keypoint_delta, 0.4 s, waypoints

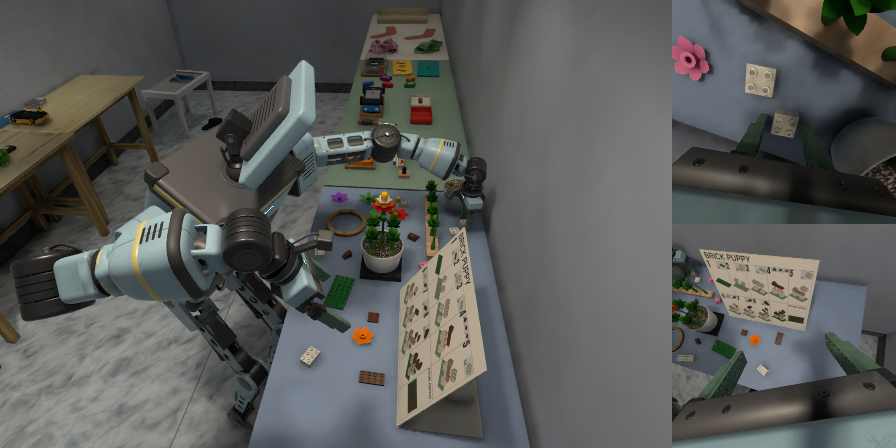R -26 564 488, 55 82 17, 29 0 -96, 110. L 429 947 1166, 0 100 0, -6 0 100, 47. Base. Camera 1753, -2 63 78, 100 3 0

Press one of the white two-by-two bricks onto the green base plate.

R500500500 L500507500500500500500501500 B500500500
